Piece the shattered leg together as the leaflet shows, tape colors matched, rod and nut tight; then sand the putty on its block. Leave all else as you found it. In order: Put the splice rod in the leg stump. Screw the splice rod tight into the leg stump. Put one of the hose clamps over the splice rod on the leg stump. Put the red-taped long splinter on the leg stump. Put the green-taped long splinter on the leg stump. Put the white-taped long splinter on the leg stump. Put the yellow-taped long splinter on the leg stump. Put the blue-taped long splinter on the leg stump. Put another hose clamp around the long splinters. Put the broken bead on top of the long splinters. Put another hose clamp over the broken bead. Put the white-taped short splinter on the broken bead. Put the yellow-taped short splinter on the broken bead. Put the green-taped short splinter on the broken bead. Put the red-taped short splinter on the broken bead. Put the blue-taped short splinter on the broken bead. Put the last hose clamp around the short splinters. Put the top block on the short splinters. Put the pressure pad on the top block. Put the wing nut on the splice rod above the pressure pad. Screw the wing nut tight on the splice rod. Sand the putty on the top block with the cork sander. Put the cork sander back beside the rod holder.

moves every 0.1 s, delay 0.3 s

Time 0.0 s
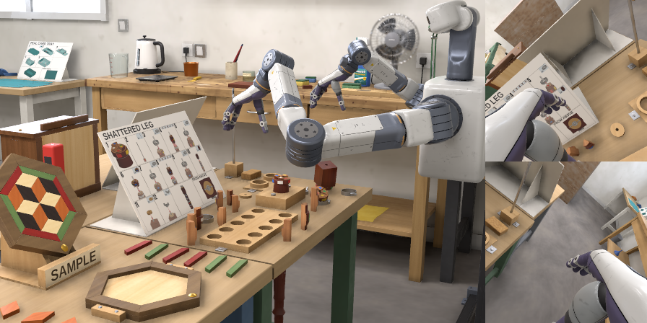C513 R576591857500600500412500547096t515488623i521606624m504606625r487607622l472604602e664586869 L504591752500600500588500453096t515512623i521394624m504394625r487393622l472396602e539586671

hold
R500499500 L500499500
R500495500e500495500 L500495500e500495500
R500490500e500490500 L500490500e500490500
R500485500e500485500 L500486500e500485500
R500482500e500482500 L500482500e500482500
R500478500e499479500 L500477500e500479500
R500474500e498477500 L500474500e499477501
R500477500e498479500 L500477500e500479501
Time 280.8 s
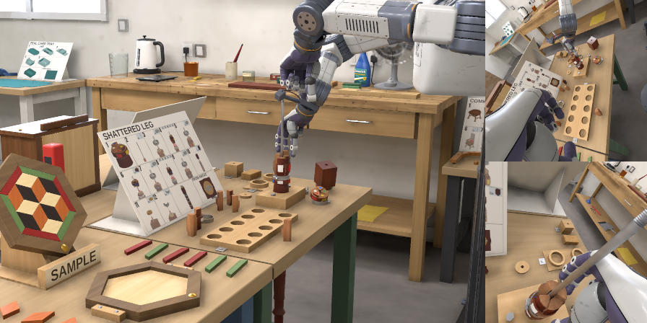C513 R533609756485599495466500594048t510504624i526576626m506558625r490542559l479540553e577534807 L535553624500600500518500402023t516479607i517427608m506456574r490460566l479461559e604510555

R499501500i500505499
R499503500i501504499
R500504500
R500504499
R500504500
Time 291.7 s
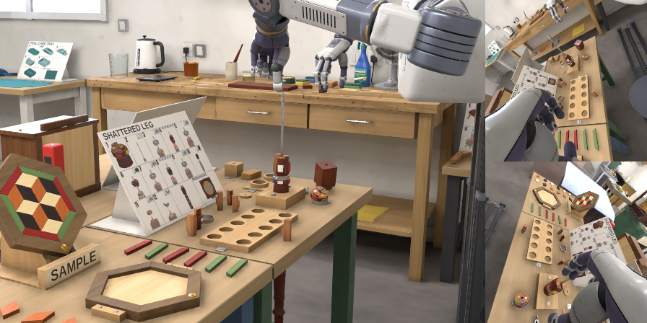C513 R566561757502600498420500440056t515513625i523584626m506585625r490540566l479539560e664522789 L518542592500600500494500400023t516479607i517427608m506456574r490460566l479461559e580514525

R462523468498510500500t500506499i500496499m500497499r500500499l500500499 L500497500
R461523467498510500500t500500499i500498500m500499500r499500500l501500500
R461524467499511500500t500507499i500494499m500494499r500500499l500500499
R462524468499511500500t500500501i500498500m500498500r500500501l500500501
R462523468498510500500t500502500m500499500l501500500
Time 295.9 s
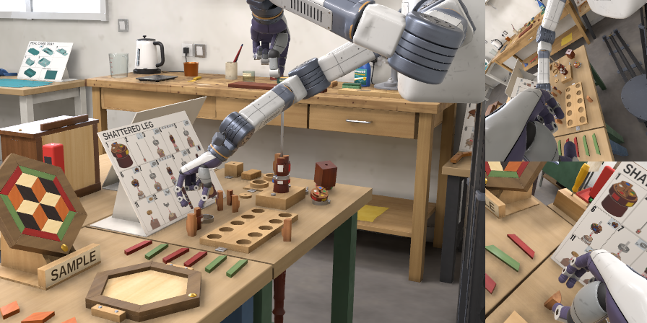C513 R468626675495598481403500526030t515524624i524569625m506570625r490540566l479539560e548552737 L518536592500600500483500401023t516479607i517427608m506456574r490460566l479461559e573517527

R500510501t500506499i500498500m500498499
R500508500500501500500t501511498i500496499m500495499r500500497l500500498
R500508500t500501500i500499500m500499500r500500501l500500501
R500507500t500495501i500501501m500501501l500500501
R500506500
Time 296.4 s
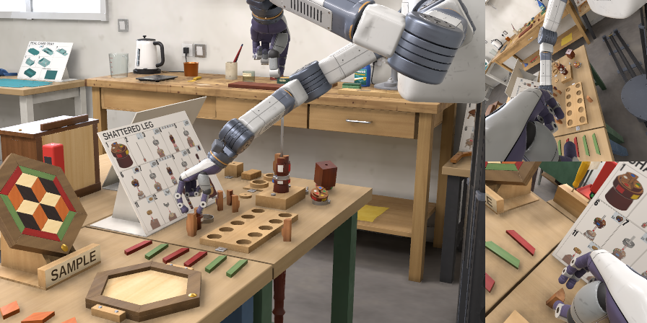C513 R468631675495598481404500527024t515529624i524568625m506568624r490540565l479539559e548555734 L518536592500600500483500401023t516479607i517427608m506456574r490460566l479461559e573517527

R500504500
hold
hold
hold
hold
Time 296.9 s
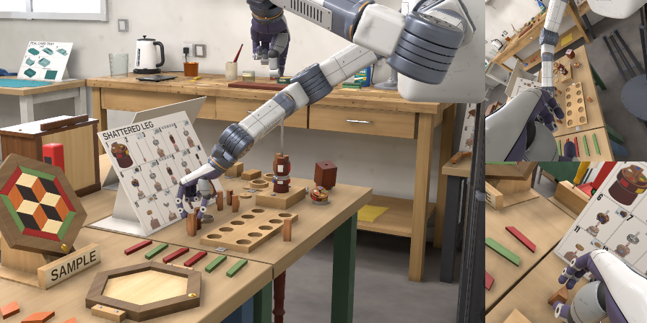C513 R468634675495598481404501528026t515527624i524568626m506568625r490540566l478539560e549556733 L518536592500600500483500401023t516479607i517427608m506456574r490460566l479461559e573517527

hold
R499499499
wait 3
Rt500504500i500494499m500495500
hold
Rt500504500i500494500m500495500
Rt500504500i500496500m500495500
Ri500496500m500495500
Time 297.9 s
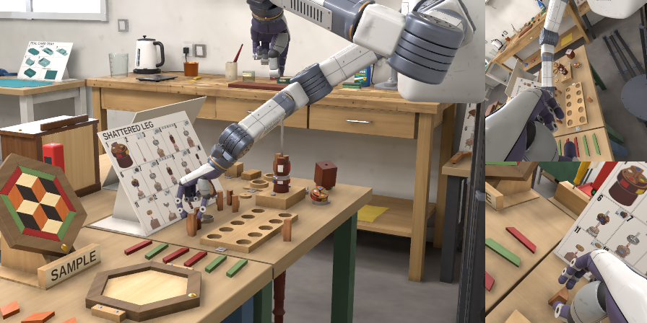C513 R468634675495598481404500528025t515527624i524567626m506567625r490540566l478539560e549556732 L518536592500600500483500401023t516479607i517427608m506456574r490460566l479461559e573517527

Rt500503500i500495500m500495500
Rt500499500m500497500
Ri500495500m500501500
Ri500494500
Ri500494500m500501500
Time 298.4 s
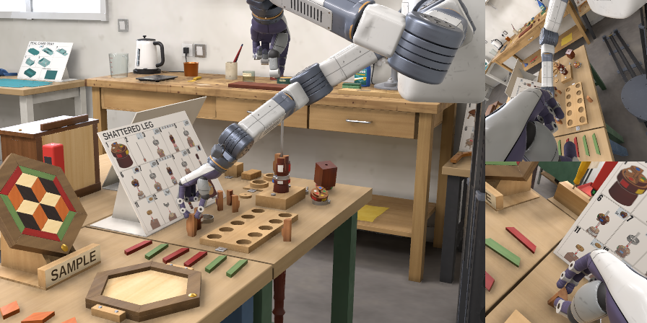C513 R468634675495598481404500528011t515532624i524558626m506558626r490540566l478539560e549556732 L518536592500600500483500401023t516479607i517427608m506456574r490460566l479461559e573517527

Rt500504499i499499499m500497499r500500499
Rt500506499i499499499m500496499r500500497l501500498
Rt500505499i499500499
Rt500505499i499498499r500500497l501500497
Rt500505499r500500497
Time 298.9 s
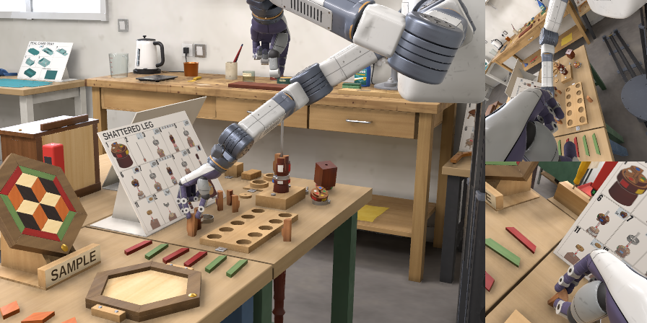C513 R468634675495598481404500528010t515531624i524553626m506558625r490540566l478539560e549556732 L518536592500600500483500401023t516479607i517427608m506456574r490460566l479461559e573517527

Rr500500497l500500498
Rt501506499i500497499m500495498l500500498
Rr500501498l500501498
R500498500
R500493500
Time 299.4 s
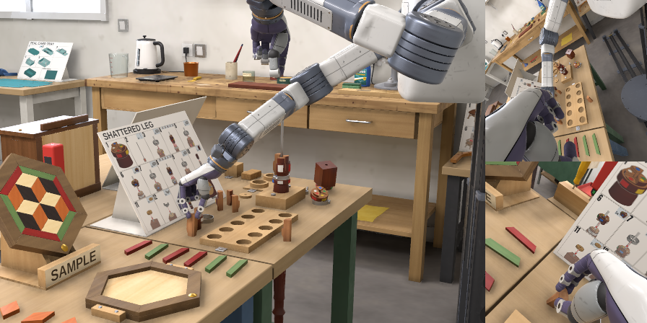C513 R468634675495598482404500528009t515532624i523554625m506559626r490540561l479539556e549556732 L518536592500600500483500401023t516479607i517427608m506456574r490460566l479461559e573517527

R500490501t500506498i499498499r499501499l500501499
R500491500
R500494500
hold
hold
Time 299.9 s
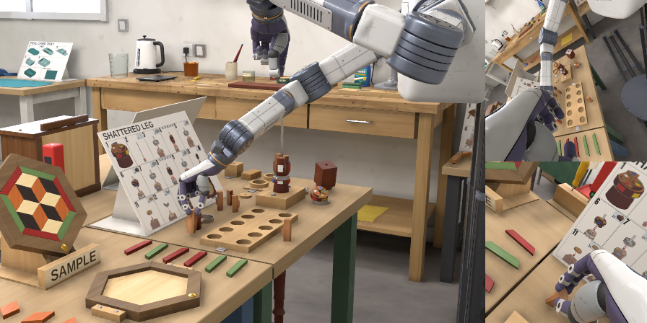C513 R468631675495598482404500528009t515532624i524553625m507558626r490541559l479541554e549555734 L518536592500600500483500401023t516479607i517427608m506456574r490460566l479461559e573517527

hold
R500493500500497500500
R500483500500494500500
R499470500501490500500
R500460500501486499500e492475521
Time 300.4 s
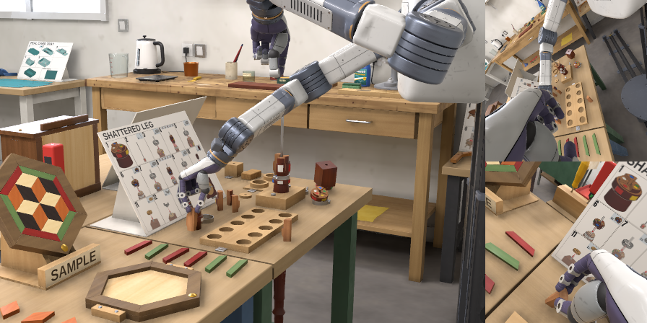C513 R468630675495598481404501527009t515532624i523554625m507558626r490541559l478541553e548555734 L518536592500600500483500401023t516479607i517427608m506456574r490460566l479461559e573517527

R500453502500483499500e492469525
R502451504500480499500i500499500m499495498
R508455513501478499500t500507498i500498499r500501499
R515464524501477499500t500508498m499494497l500500499
R521478534501478499500t500508498i499497499r500501498l500500498
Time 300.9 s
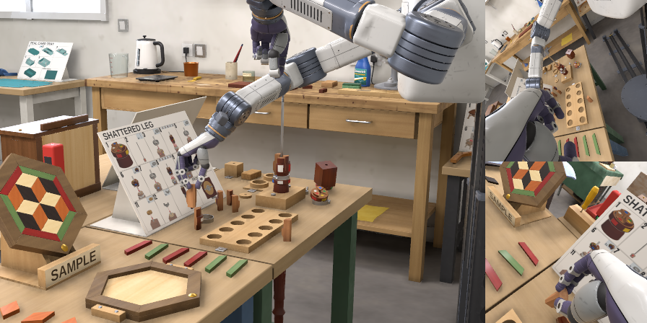C513 R468611676500598482400501505009t515532624i523554625m507558626r490541559l478541553e546545743 L518536592500600500483500401023t516479607i517427608m506456574r490460566l479461559e573516527

R525490540500479499500r500501498
R528498543500480498500e524486542
R528500544501480498500
R527500543501481499500
R527500543501481499500
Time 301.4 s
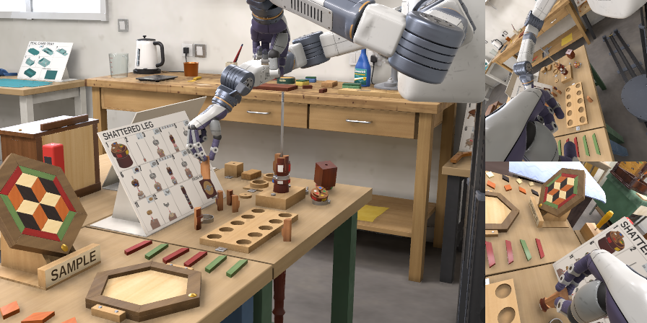C513 R478598691507599485406502467008t515533624i524554625m506557625r490543557l478541552e551534763 L518536592500600500483500401023t516479607i517427608m506456574r490460566l479461559e573516527

R528500543500482499500
R528501543500482499500
R528502543501482499500
R527501543501481500500
R527500542501481500500e527496518
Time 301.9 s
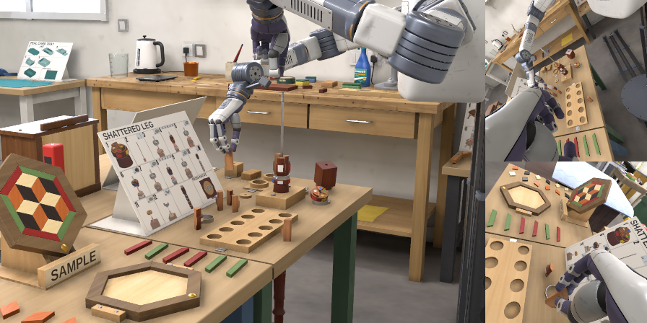C513 R492598713513599490422504437008t515533624i524554625m506557625r490543556l478541551e565529781 L518536592500600500483500401023t516479607i517427608m506456574r490460566l479461559e573516527

R528500543501481500500e525495516
R527500542501482500500e522496513
R525501539501483499500e519497510
R522503534501484499500e514497507
R519505529501486500500
